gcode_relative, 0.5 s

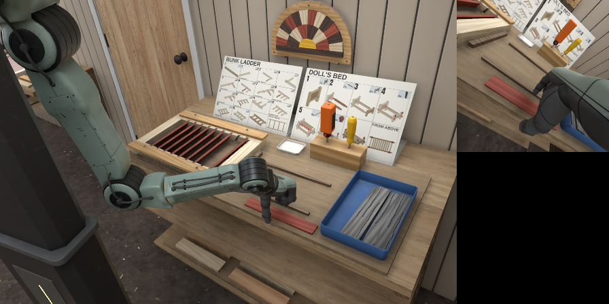R 335 -390 879, 0 0 -100, 97 -24 0, 50, tips 20 8 149, 20 103 150, 8 52 90, -13 49 80. Camera -413 -659 1642, 73 40 -56, 41 -91 -12

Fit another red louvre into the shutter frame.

G91 G1 X-1.2 Y-4.0 Z-25.6 A0.0 B0.0 C0.0 S50.2
